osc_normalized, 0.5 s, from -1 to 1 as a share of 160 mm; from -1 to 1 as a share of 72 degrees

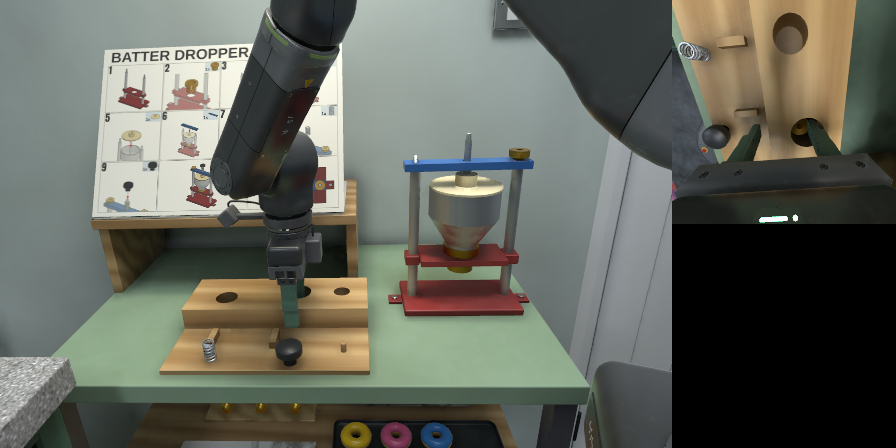R 547 -245 36, 0 0 -100, 36 -93 0, 66. Camera 246 261 392, 38 -85 -36, -92 -40 -4

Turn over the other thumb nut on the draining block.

[0.007, -0.034, -0.063, 0.000, 0.000, 0.000, -0.20]
